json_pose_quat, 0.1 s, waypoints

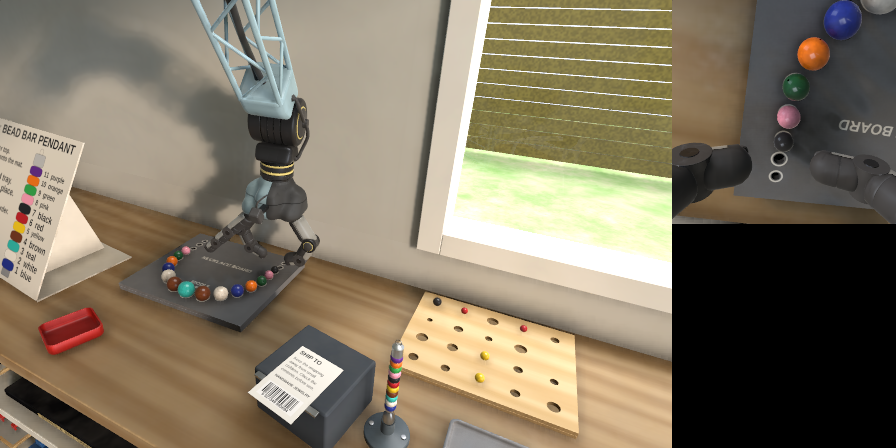R 839 143 50, -1 6 -100, -21 98 6, 37, tips 0 -33 158, 30 125 157, 0 27 160, -30 123 158. Camera 277 -290 480, 79 42 -44, 48 -87 3
{"arm": {"position": [0.839, 0.143, 0.050], "rotation": [0.003, 0.105, -0.994, -0.029], "gripper": 0.037, "thumb": [0.000, -0.033, 0.158], "index": [0.030, 0.125, 0.157], "middle": [0.000, 0.027, 0.160], "ring": [-0.030, 0.123, 0.158]}}

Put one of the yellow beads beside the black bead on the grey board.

{"arm": {"position": [0.835, 0.058, 0.082], "rotation": [0.004, 0.104, -0.994, -0.030], "gripper": 0.034, "thumb": [0.000, -0.029, 0.158], "index": [0.030, 0.124, 0.157], "middle": [0.000, 0.028, 0.160], "ring": [-0.030, 0.124, 0.158]}}
